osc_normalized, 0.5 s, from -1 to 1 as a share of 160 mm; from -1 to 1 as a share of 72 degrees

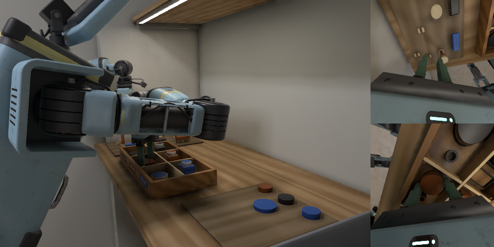R 382 2 43, -2 2 -100, 85 53 0, 56. L 491 354 155, 0 0 -100, -64 -77 0, 24. Base. Camera -85 -843 358, 59 78 -19, 79 -61 -4

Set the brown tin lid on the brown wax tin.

[0.001, 0.002, -0.008, -0.008, -0.005, 0.000, -0.29, 0.000, 0.000, 0.000, 0.000, 0.000, 0.000, 0.56, 0.000, 0.000, 0.000]
